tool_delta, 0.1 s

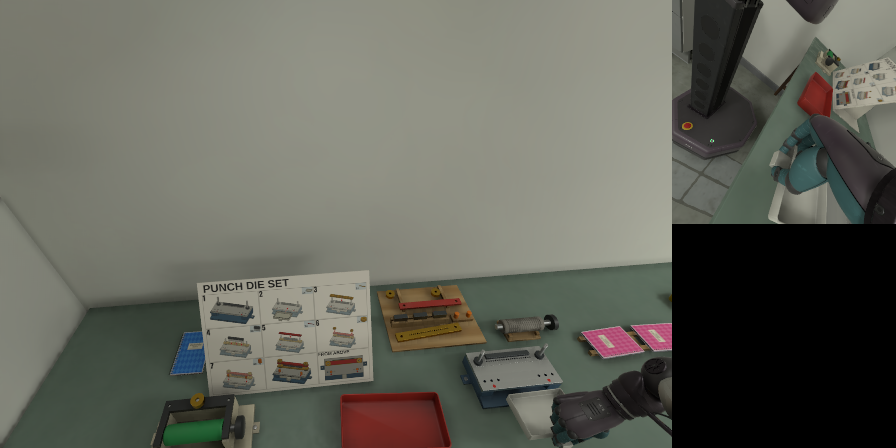R 480 772 255, -1 100 0, -99 -1 -11, 9, tips 15 29 124, 15 62 125, 6 45 63, -10 43 56, -22 42 51. Base. Camera 846, 0 61 79, 100 0 0

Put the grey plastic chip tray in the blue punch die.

R500500513501500500491t502527490i505472488m500500500r500499500l500500500 B500500500
